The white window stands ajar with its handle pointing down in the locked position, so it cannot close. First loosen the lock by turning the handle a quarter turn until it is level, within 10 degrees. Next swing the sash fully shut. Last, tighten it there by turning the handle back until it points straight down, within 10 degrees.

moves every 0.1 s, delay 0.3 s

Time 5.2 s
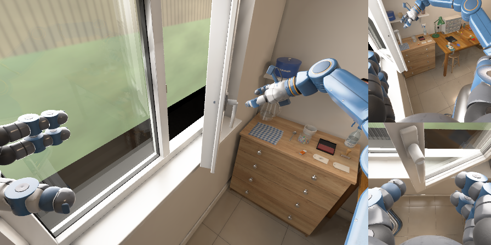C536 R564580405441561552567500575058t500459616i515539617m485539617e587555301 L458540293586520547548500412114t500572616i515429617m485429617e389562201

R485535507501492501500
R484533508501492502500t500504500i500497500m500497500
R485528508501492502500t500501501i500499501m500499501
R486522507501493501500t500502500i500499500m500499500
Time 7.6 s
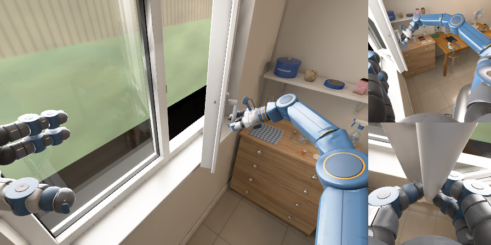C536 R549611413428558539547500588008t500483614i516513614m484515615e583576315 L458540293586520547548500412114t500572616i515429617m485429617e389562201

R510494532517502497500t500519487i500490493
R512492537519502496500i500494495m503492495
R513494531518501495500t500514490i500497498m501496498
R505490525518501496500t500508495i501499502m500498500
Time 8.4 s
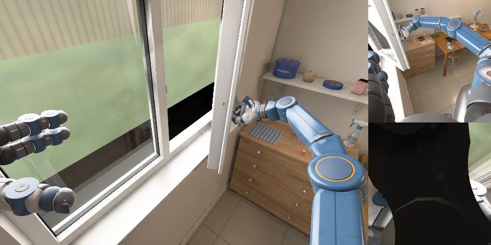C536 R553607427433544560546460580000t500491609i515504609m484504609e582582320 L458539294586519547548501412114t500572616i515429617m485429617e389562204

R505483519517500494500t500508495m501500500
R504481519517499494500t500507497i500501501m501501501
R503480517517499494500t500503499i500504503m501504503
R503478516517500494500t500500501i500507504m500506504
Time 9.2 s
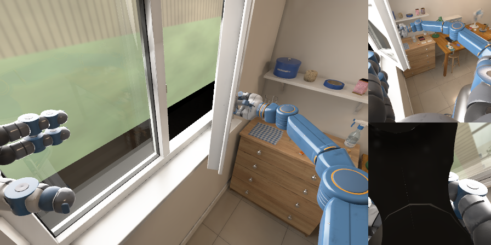C536 R555597434437512577538419544000t500487612i516509613m485509613e589591315 L458540293586520547548500412114t500572616i515429617m485429617e389562202

R500474508517500493500t500514490i500493495m500492495
R500473506517501493500t500511493m500496497
R500472505517502492500t500508496i500499500m500499500
R500473503515502492500t500505499i500502502m500503502
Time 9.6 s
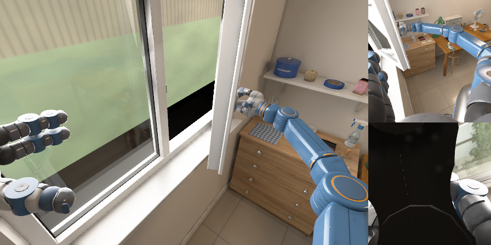C536 R555592434437497578533409524000t500490609i516505610m485505610e588596315 L458540293586520547548500412114t500572616i515429617m485429617e389562201

R500475502512502493500t500502501i499505504m500505504
R500477502509503494500t500498503i499508505m500508505
R500480501507503495500t500506497i500502501m500501501
R499491501t500514490i500494496m500494496
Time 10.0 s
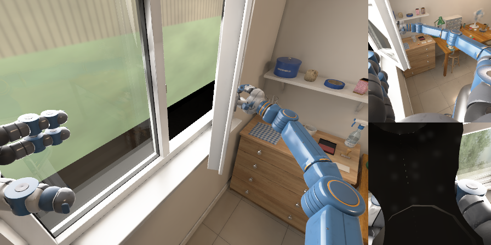C536 R555587434436482575528404501000t500489611i516506611m485506611e586602316 L458540293586520547548500412114t500572616i515429617m485429617e389562201

R499502502e496505503
R499504502t500512491i500494496e497503502
Rt500508495i500497498
Rt500504499i500499500m501500500
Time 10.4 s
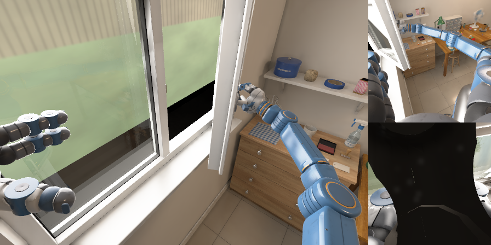C536 R555586434436479574527404496000t500490610i515506611m484506611e586603316 L458540293586520547548500412114t500572616i515429617m485429617e389562201

Rt500500502i500503502m501503502
Rt500497504i500505504m501505504
R500499501501501499500t500494505i499508505m501508505
Rt500493505i499508505m500508505
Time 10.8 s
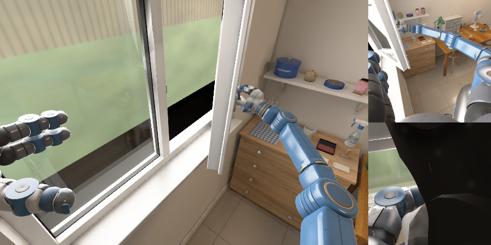C536 R555587435436480575524403495000t500493609i516505611m484505611e585604317 L458540293586520547548500412114t500572616i515429617m485429617e389562201

R500500500500500500500t500499500i500502501m500502501
Rt500507495i500495497m500495497
Rt500510493i500493495m500493495
Ri500493496m500494496
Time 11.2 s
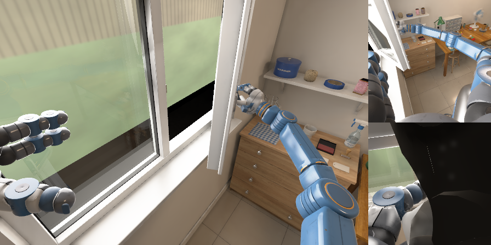C536 R555588435437480575524403495003t500487614i515512616m485512615e585604317 L458540293586520547548500412114t500572616i515429617m485429617e389562201

Rt500505497i500496498
Ri500498499m500498499
R498498500500501500500t500499500i500502501m500501501
R495498500500502500500t500489504i500511504m500511504
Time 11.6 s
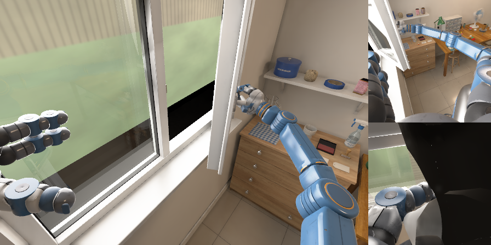C536 R555588435436480575524403495000t500493610i515507612m485507612e585604317 L458540293586520547548500412114t500572616i515429617m485429617e389562201

R490498501500503500500t500481505i500517504m500520505
R486499502500503499500t500479505i500521504m500519504
R484499503500504499500t500482503i500517503m500516503
R485500503500504500500m500510501
R488500503500504500500t500494501
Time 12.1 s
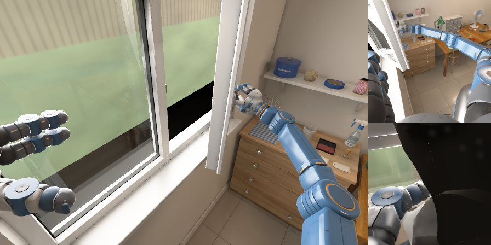C536 R553588435438480576525403495006t500485613i515514615m485514615e586605316 L458540293586520547548500412114t500572616i515429617m485429617e389562201

R491500502500503500500t500498500
R493500501500502500500
R496500501
R500501499499500500500
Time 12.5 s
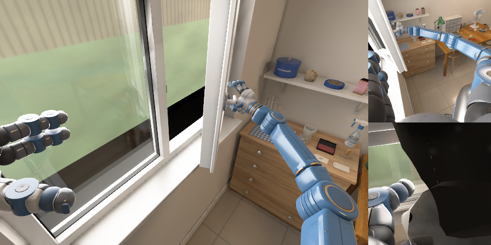C536 R547588436443480579523403493039t500468616i515529618m485529617e586606316 L458540293586520547548500412114t500572616i515429617m485429617e389562201

R505504496497500499500
R510508494493498496500
R514511494489497494500
R513511496486496493500
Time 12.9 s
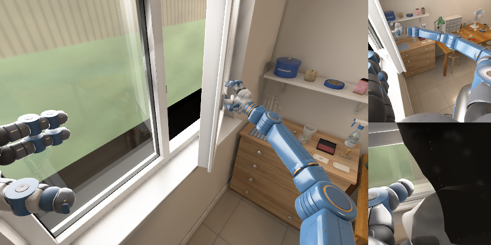C536 R546588437443481580523403493040t500468616i515530618m485530617e586607316 L458540293586520547548500412114t500572616i515429617m485429617e389562201

R509510498484495493500
R505505500486496493500
R503502501489498494500
R501500501493499497500
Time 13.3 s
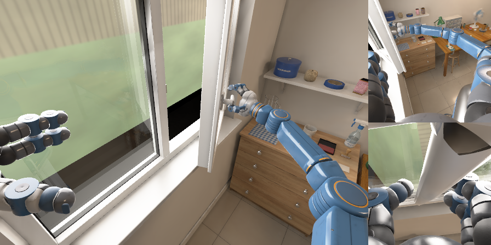C536 R550592435439497579516402509040t500468616i515530618m485530617e589598314 L458540293586520547548500412114t500572616i515429617m485429617e389562201

R501499500497499499500
hold
hold
Ri500499500
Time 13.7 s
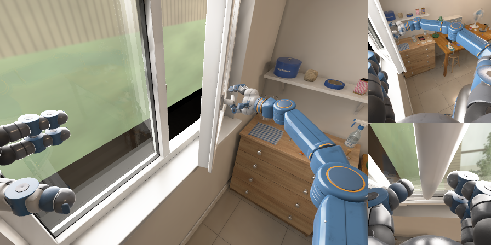C536 R552594435437515576508404526040t500468616i515530618m485530617e585588316 L458540293586520547548500412114t500572616i515429617m485429617e389562201

R499501500t500505500i500495500m500495500
R499501499499500500500t500507500i500492500m500493500
Rt500512500i500488500m500488500
Rt500512500i500487499m500488500
R500500500t500507500i500496499m500494500
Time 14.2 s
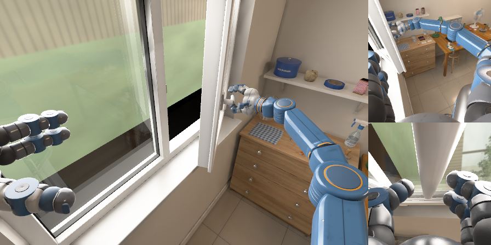C536 R552594435436516575507404527034t500471616i515527618m485528617e585588316 L458540293586520547548500412114t500572616i515429617m485429617e389562201

Rt500506497i500493497m500494497
Rt500513492i500488494m500489494
Rt500519486i500482490m500483490
Rt500519486i500484490m500484490
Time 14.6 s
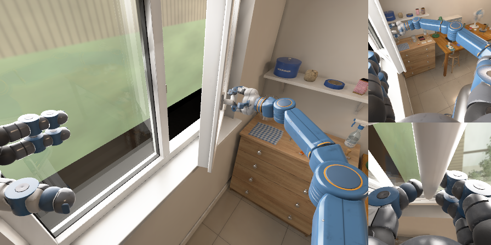C536 R552594435436517575507404527015t500481616i515518617m485518617e585588316 L458540293586520547548500412114t500572616i515429617m485429617e389562201

Ri499486491
R501496499501500500500i499487492
R501493500503500500500
R501489501505500499500m501486491
R501485502507500499500
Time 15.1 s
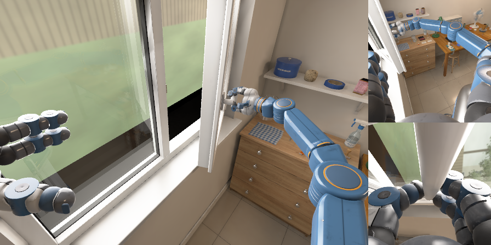C536 R552594435436517575507404527008t500484614i516512615m484515615e585588316 L458540293586520547548500412114t500572616i515429617m485429617e389562201

R501480502508501499500
R501476503508501499500
R501475503509500499500
R500475502509500499500
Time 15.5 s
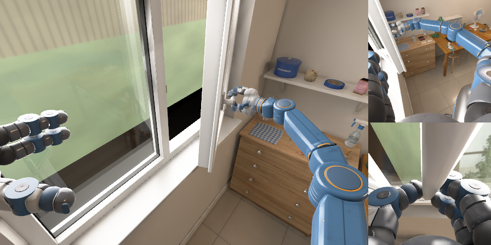C536 R552594435436514576505403522007t500482614i516511615m484512614e585589316 L458540293586520547548500412114t500572616i515429617m485429617e389562201

R500474501509501499500
R500474500509501499500
R499475499508500500500
R499476499506500500500
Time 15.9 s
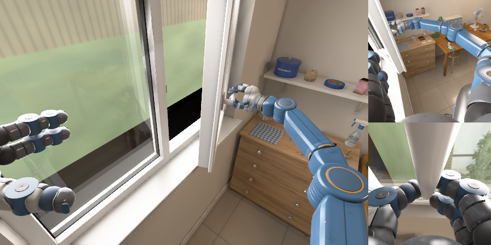C536 R552589435437508577501401511008t500480615i517509614m484511613e585590316 L458540293586520547548500412114t500572616i515429617m485429617e389562201

R499478499505500500500
R499479499505500501500t500523485m500491494
R499488499i498492493
R499498499
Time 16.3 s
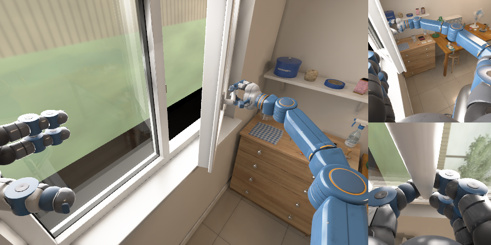C536 R552587435437504578499400504008t500479615i517508614m485510613e586590315 L458540293586520547548500412114t500572616i515429617m485429617e389562200

R499499499
R499498500i498490492
Rt500521486m501490493
hold
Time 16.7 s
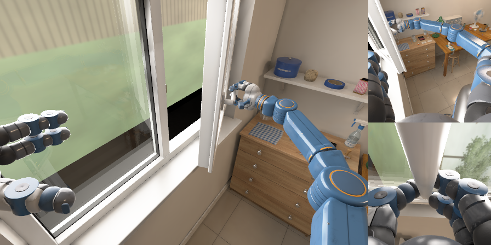C536 R552587435437501578499400501008t500480615i517510614m484511614e586593316 L458540293586520547548500412114t500572616i515429617m485429617e389562201

R498497500
R494497501500501500500
R488497502500502500500
R480498504500504500500
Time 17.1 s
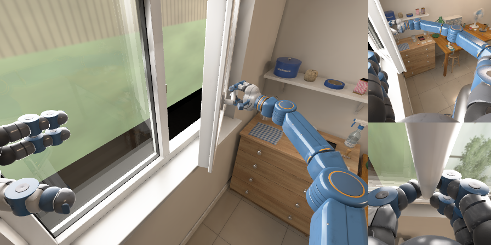C536 R552587436437500578500400500008t500480615i517510614m484511614e586593316 L458540293586520547548500412114t500572616i515429617m485429617e389562201

R472498506500506500500
R465498509500507500500m501489492
R460498512500509500500
R459499514500510500500
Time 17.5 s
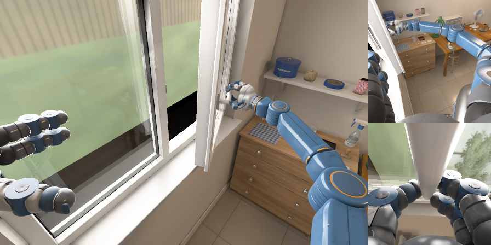C536 R547587437442500581500400500008t500481615i517510614m484512614e586593316 L458540293586520547548500412114t500572616i515429617m485429617e388562201

R460499515500510500500
R462499517500510500500
R464500518500510500500
R468500517500509500500
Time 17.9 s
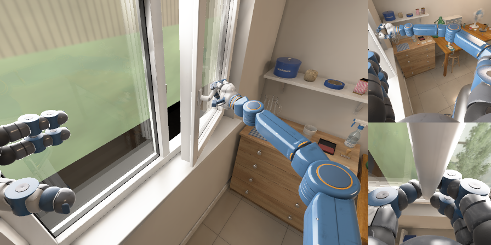C536 R531587442454500589500400500008t500481615i517510614m484512614e581590319 L458540293586520547548500412114t500572616i515429617m485429617e389562201

R472500516500508500500t500519487i498488491m501487491
R478500514499507500500
R483500512499505500500
R489500508500503500500
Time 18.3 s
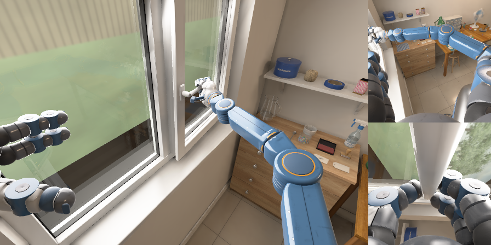C536 R515587449469500595500400499008t500481615i517511614m484512614e561586326 L458540293586520547548500412114t500572616i515429617m485429617e389562201

R494500505500502500500
R496500504
hold
hold
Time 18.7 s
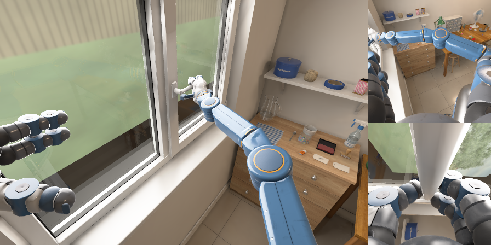C536 R510587453474500597500400500007t500482614i517510614m484512614e551586328 L458540293586520547548500412114t500572616i515429617m485429617e389562202

R496507503496499503500
R496514502493499506500
R495525500489499509500t500518489m501485490
R492537498485498511500t500516489i497487491m501483488
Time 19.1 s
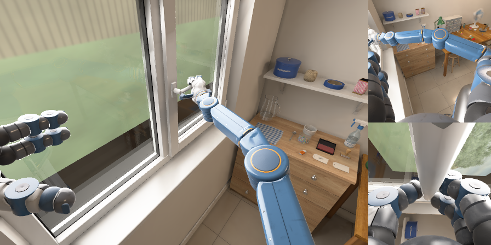C536 R509588453476501597501400501007t500482614i517510614m484513614e549586328 L458540293586520547548500412114t500572616i515429617m485429617e389562202

R489546496483498512500t500516488i497486491m500483490
R486547494483497512500t500513490i497484489
R485541492482497512500m502480489
R484535490482497512500t500508493
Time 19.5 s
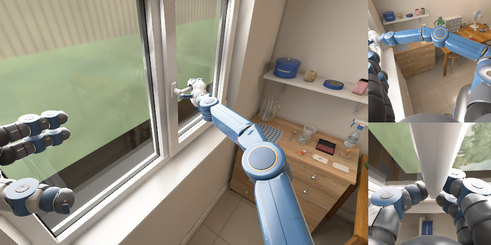C536 R509594452476511596516403516006t500489611i519516617m483520617e548582328 L458540293586520547548501412114t500572616i515429617m485429617e389562202

R484530490484497511500i496482488
R484529490485496510500t500507494
R483526489485496511500
R482525487484497512500
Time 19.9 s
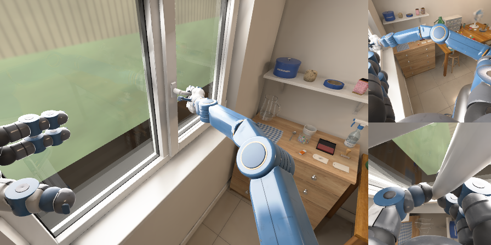C536 R506601449473524593530410532005t500492609i519517617m482522617e544577327 L458540293586520547548501412114t500572616i515429617m485429617e388562202

R481524486483497512500
R480523484483497513500
R478521482483497513500
R478519481482497513500
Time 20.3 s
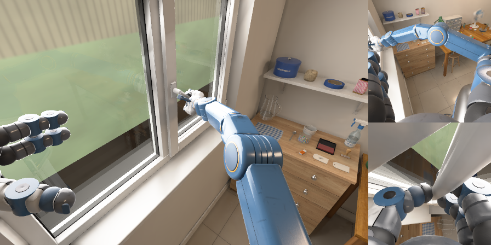C536 R503605445467537587545425549004t500493609i519517618m481522617e532570323 L458540293586520547548500412114t500572616i515429617m485429617e388562201

R477517481483496513500
R476515480483496513500
R475512479483497514500
R475510479484497514500
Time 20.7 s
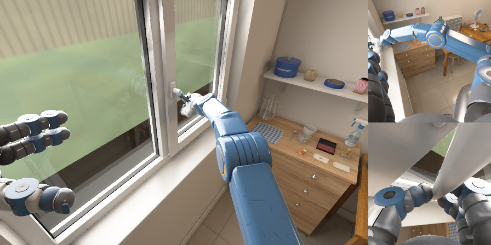C536 R499609441460548578556446563004t500493609i519517618m481522617e528569322 L458540293586520547548500412114t500572616i515429617m485429617e388562200

R475507479484497514500
R474505478484497514500
R474503479486497513500
R476501481488497512500
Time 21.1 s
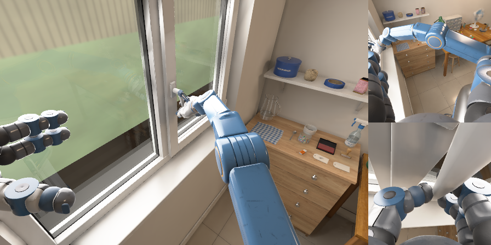C536 R495610435450556567564471572004t500493609i519517618m481522617e528570322 L458540293586520547548500412114t500572616i515429617m485429617e388562200

R477500482490497511500
R479500484492497508500
R484499491495500506500
R494500503497508505500t500506495
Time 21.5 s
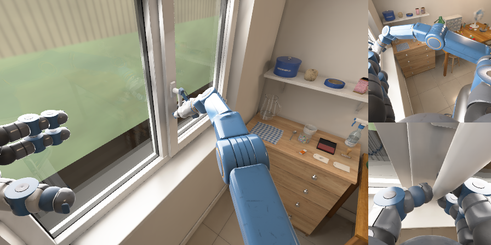C536 R492610432443558558566491574004t500493608i519517618m481522617e528572322 L457540293586520547548500412114t500572616i515429617m485429617e388562200

R499500508499511504500
R500500508
R500500507500502502500t500509494i496485489
Ri497486490m505481490
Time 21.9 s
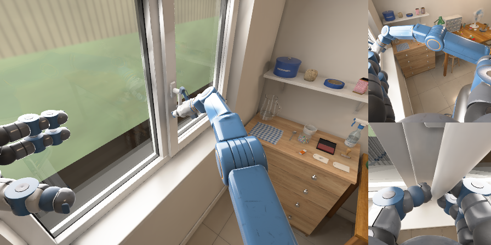C536 R492610433444559559572498569004t500491609i519515617m481521617e529574325 L458540293586520547548500412114t500572616i515429617m485429617e388562202

Ri497486489m505481489
R499502505t500506496i498492495m502489495
Rt500501500i500499500m501499500
Rt500500499i500501500m501501500
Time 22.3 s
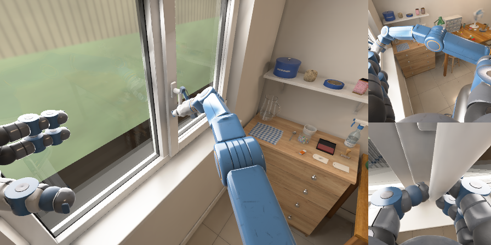C536 R493610434446559560574499567005t500489610i518513616m480520616e529574325 L458540293586520547548500412114t500572616i515429617m485429617e389562202

Rt500500499i500503500m502502500
Rt500499499i500504500m502502500
Rt500498499i500504500m502502500
Rt500492502i499510501m503505500
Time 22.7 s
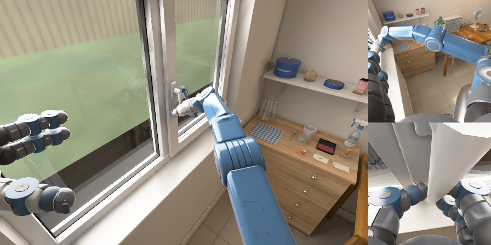C536 R493610435446558561574499567008t500487611i518513616m478521616e529575325 L458540293586520547548500412114t500572616i515429617m485429617e389562201

Rt500488504i498510501m504506501
Rt500487505m504504501
Rt500493504m503500501
R503499498t500492502i499507501m502503500
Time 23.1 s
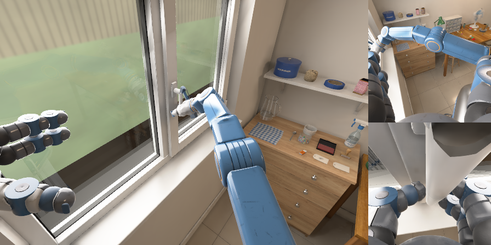C536 R493610435446558561574500567016t500483611i517519616m481524616e529576325 L458540293586520547548500412114t500572616i515429617m485429617e389562201

R508498494t500489501i499512501m501509500
R515495487t500484500i499516500m500514500e502470489
R523492477t500485500i500515500m500515500
R529489471i500511500
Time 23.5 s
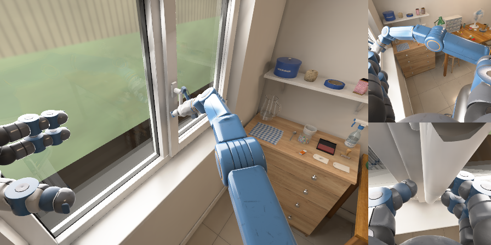C536 R494610434446558561574500567033t500472616i516526617m485527617e530575324 L458540293586520547548500412114t500572616i515429617m485429617e389562201

R529487468
R528485468
R527483468
R522483471
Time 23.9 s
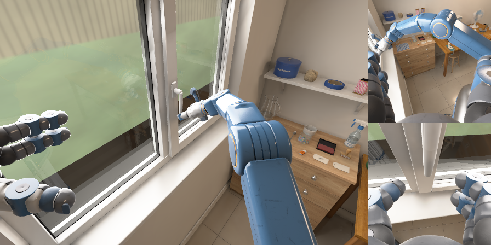C536 R506606423446557561575500567063t500456616i515542617m485542617e536553315 L458540293586520547548500412114t500572616i515429617m485429617e389562201

R516486477
R510491485
R505496494
hold
